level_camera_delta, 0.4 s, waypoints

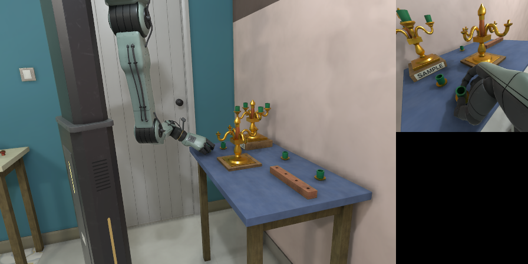R 30 452 1362, 46 72 53, 76 0 -65, 10, tips 21 35 128, 28 76 131, 8 52 83, -13 49 74. Base. Camera 470, -1 25 97, 100 5 0

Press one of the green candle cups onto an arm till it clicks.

R504472494500501500490t504519491i500478488m500500494r500502495 B500500500
